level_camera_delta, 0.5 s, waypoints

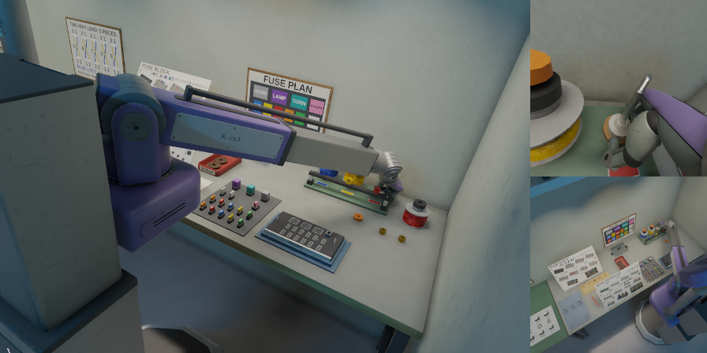R 483 637 1071, -17 94 29, 86 0 52, 22, tips 17 18 106, 16 79 105, 7 32 74, -8 28 67, -17 30 60. Base. Camera 656, 5 49 87, 100 -10 0

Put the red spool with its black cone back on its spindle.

R500462500500500500504t499498501i500500500m499504511r499502509l500502510 B500500500
